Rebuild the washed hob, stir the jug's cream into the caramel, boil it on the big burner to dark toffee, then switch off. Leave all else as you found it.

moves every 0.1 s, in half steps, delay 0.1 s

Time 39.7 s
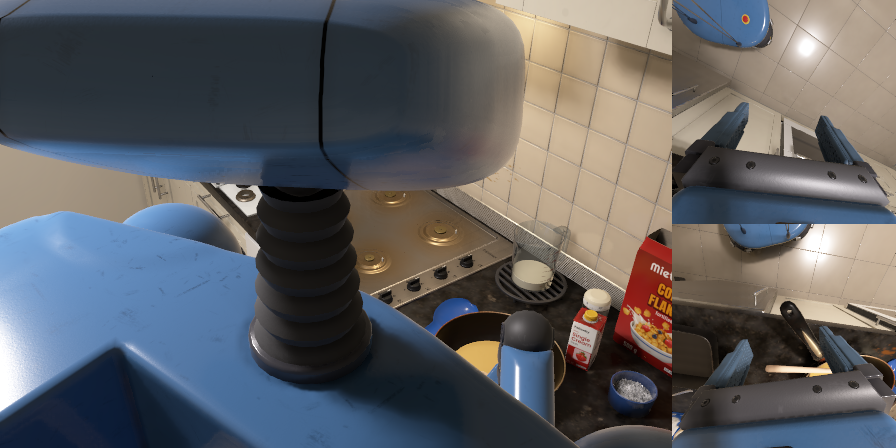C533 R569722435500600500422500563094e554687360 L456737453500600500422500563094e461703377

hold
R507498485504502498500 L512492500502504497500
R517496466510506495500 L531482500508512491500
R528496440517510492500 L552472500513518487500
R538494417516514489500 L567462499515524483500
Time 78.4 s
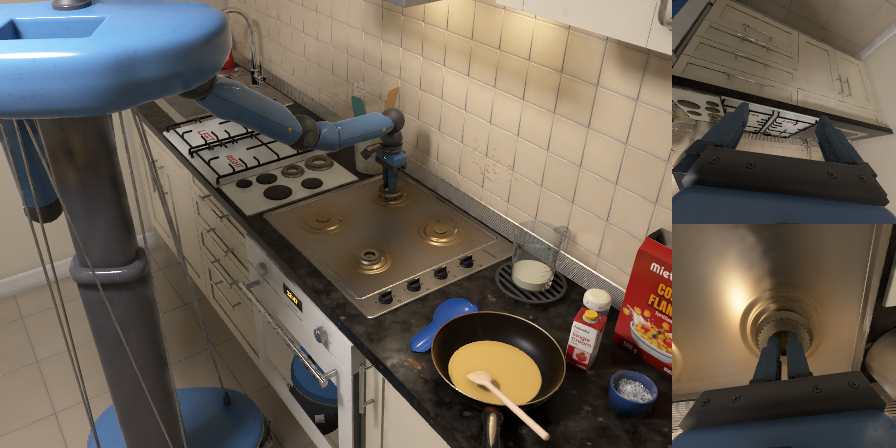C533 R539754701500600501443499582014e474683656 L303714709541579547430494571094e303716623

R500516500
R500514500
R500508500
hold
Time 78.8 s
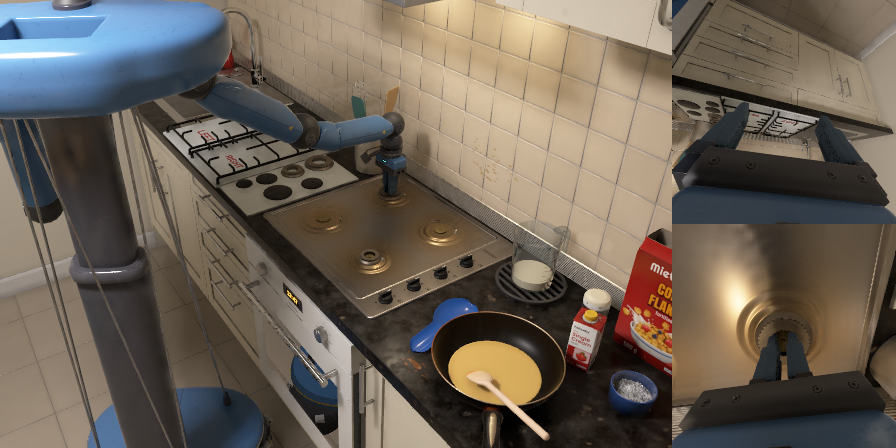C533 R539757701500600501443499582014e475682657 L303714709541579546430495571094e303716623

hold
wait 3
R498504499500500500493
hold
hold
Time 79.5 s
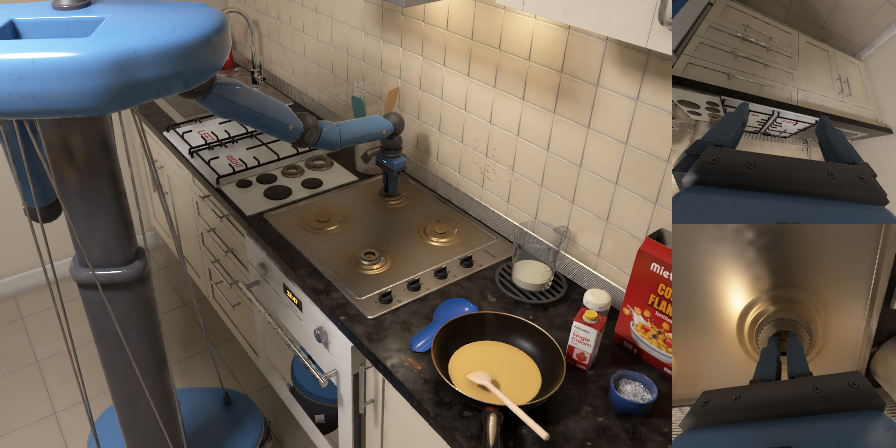C533 R539757701500600500443500582014e475681657 L303714709541579547430495571094e303716623

hold
R500502500500500500504
hold
R500492500
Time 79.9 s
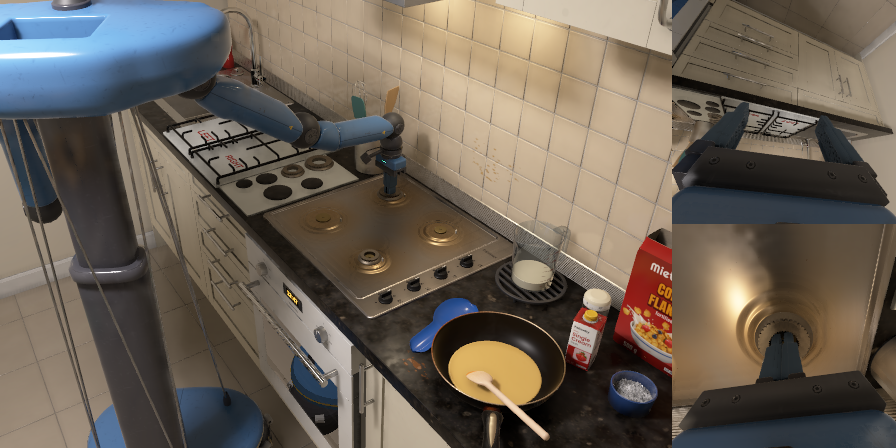C533 R539758701500600500443500582004e475681657 L303714709541579547430495571094e303716623

R499472502
R487458513501498498508
R462462535501490498500
R441476553501484498500
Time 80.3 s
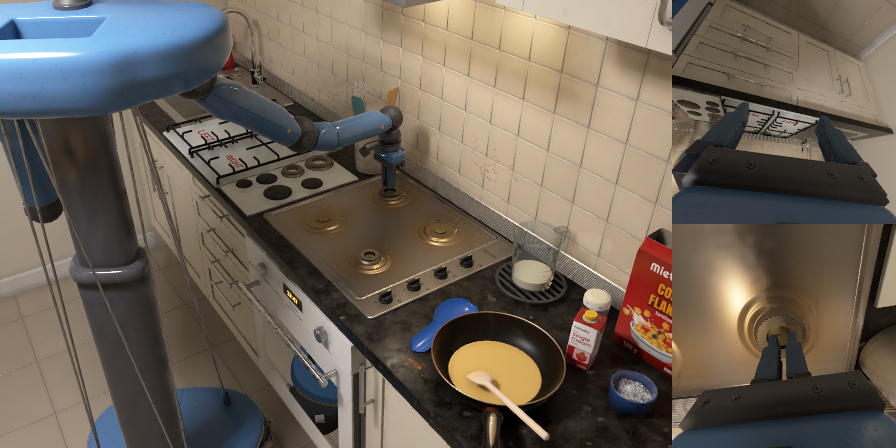C533 R537752703500600501442500581012e473684656 L304714709541579546430494571094e303716623

R431488565501482498500
R427496567501482498500
R427500567501482498500
R429500569503482499500
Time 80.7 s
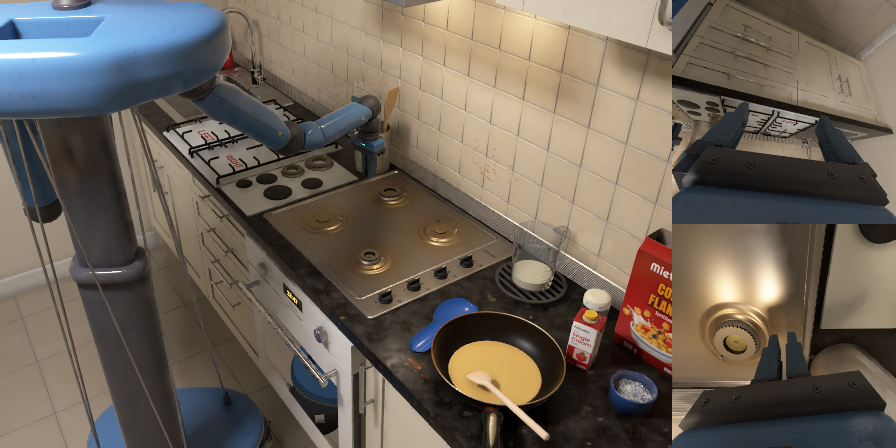C533 R523749716502600502432500574012e464689660 L303714709541579547430495571094e303716623

R429498569503480499500
R427498567503480499500
R427498567501482498500
R427498567501482498500
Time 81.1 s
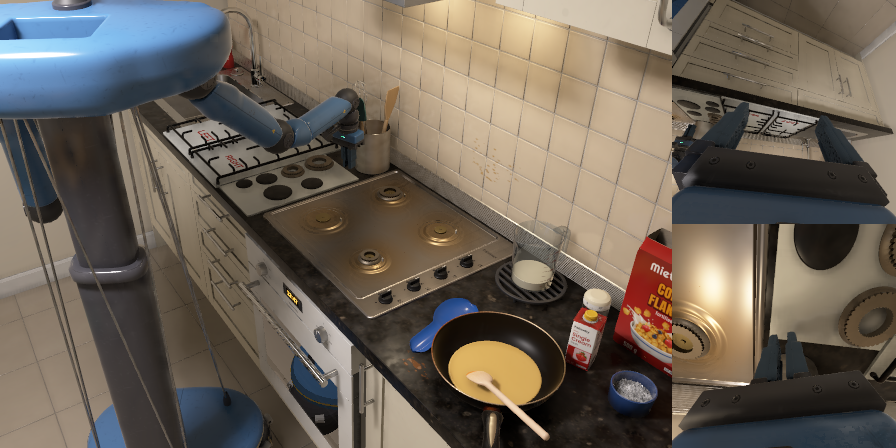C533 R505749733503600504421500562012e456690666 L303714709541579547430494571094e303716623

R427498567503480499500
R430498567503482499500
R435498563503484499500
R444498552503486499500
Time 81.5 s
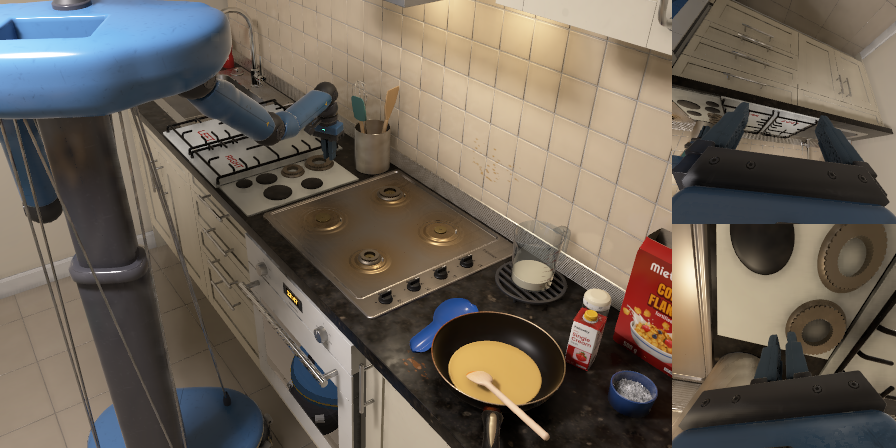C533 R491749746503600505414500551012e449688674 L303714709541579546430495571094e303716623

R459498536501488498500
R477500521
R490500508
R499498502502500501500
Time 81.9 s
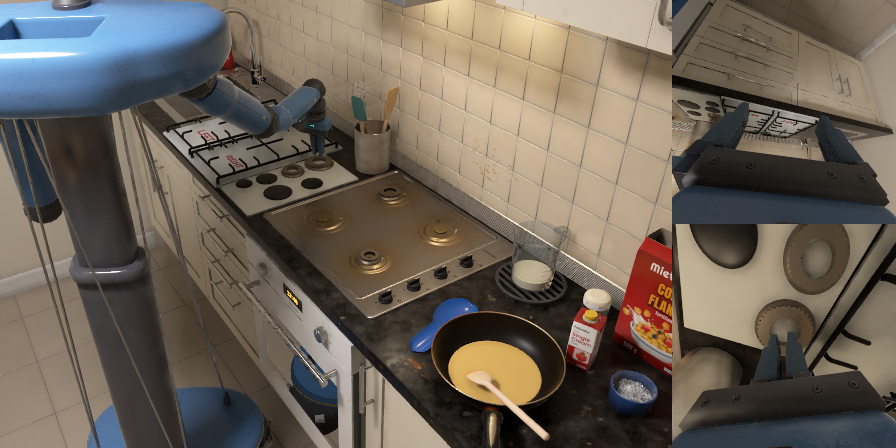C533 R482749754504600506410501544012e445684679 L303714709541579546430495571094e303716623

hold
hold
hold
R502512501500498500500
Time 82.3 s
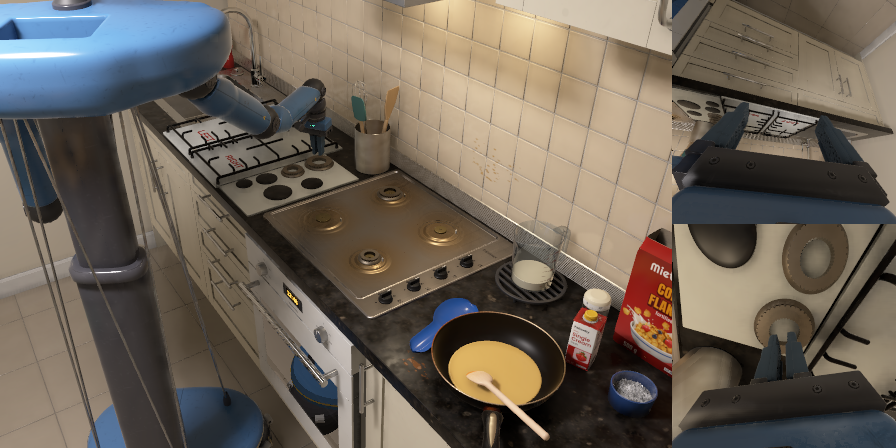C533 R482749755503600506410500544012e445685679 L303714709541579547430494571094e303716623

R502526504
R502530504
R501528503
R500524500
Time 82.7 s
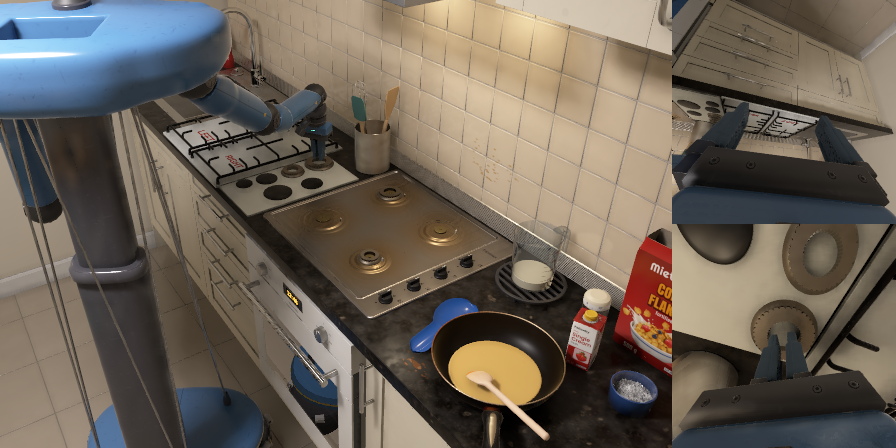C533 R482754755503600506410500543012e446683680 L303714709541579547430495571094e303716623

R500518500500498500520
R500510500
hold
hold
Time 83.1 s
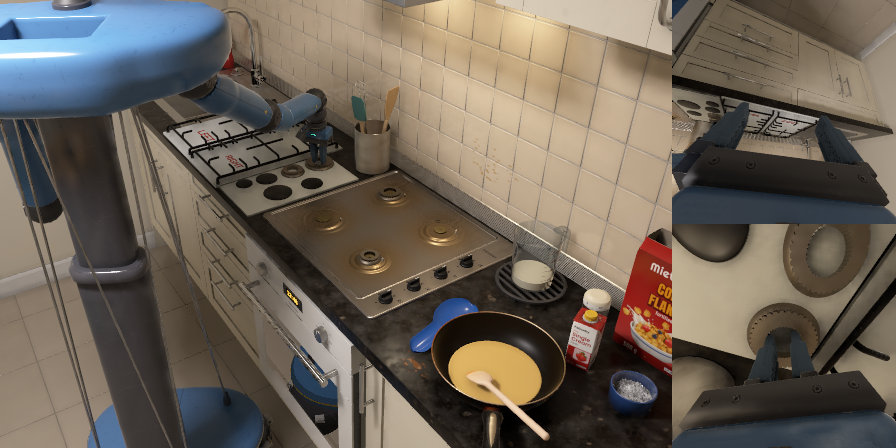C533 R482757755503600506409500542023e447681682 L303714709541579547430495571094e303716623

hold
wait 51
R500496500
R501476498
R500454493500502500500
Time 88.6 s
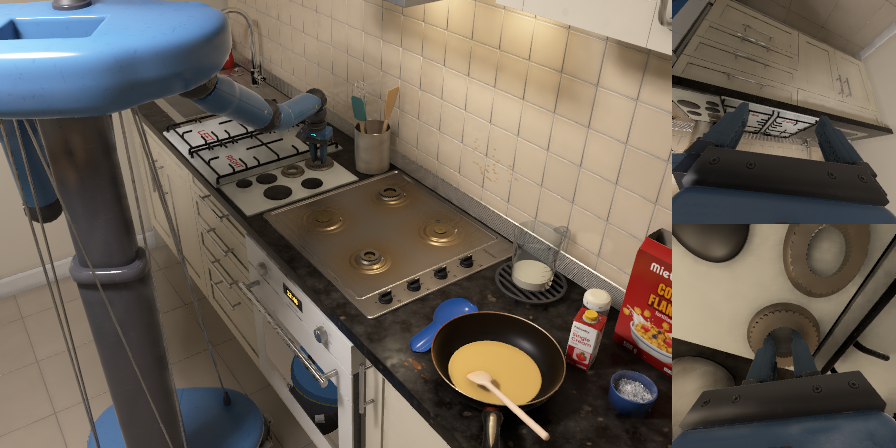C533 R482757755503600506409500542025e447681681 L303714709541579546430495571094e303716623

R502454466500506500500
R504464437500510500500
R505478413500514500500
R503490401500516500500
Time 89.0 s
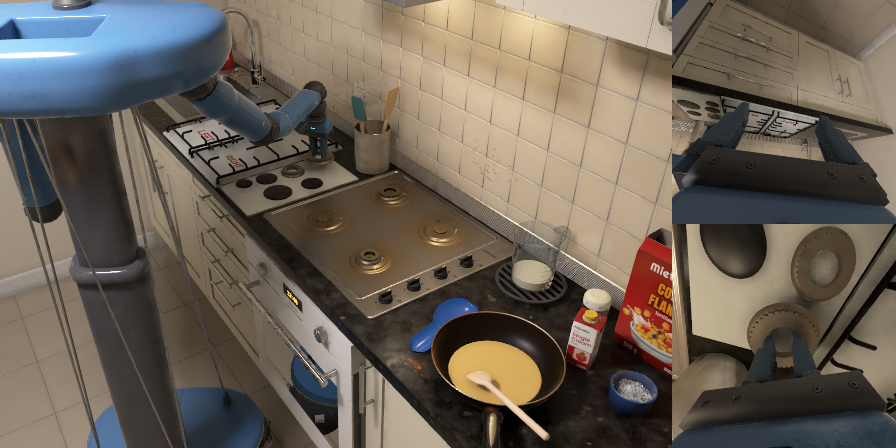C533 R483748748503600506411500546025e444690673 L303714709541579546430495571094e303716623

R504500392499518502500
R504502392499518502500
R504502392500518500500
R504502392498518499500
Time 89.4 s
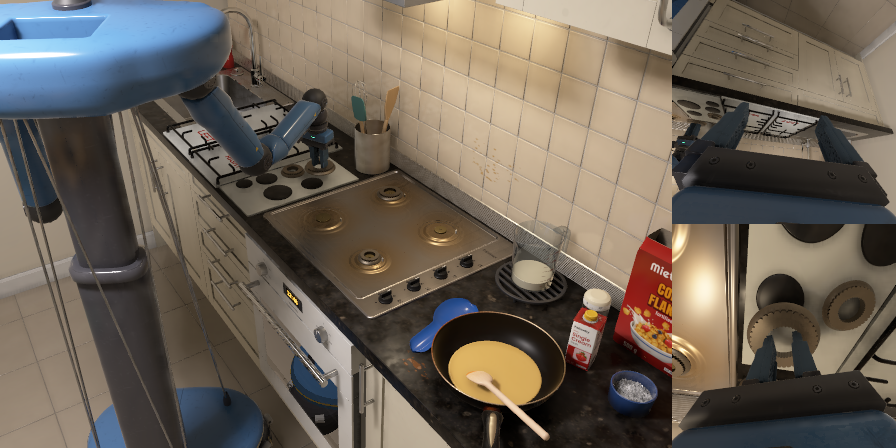C533 R484747726504600506418499557025e440704656 L303714709541579546430495571094e303716623

R504500392497516501500
R506500393499516502500
R507502391500518500500
R505502390498518499500
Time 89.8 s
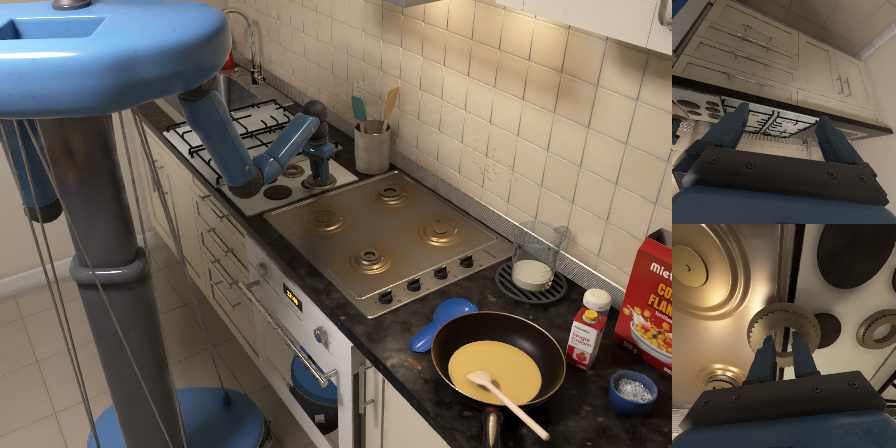C533 R485747702504600506426499567025e434712639 L303714709541579546430495571094e303716623

R504500392497518501500
R505500394499518502500
R505510409500516500500
R504522427498512499500
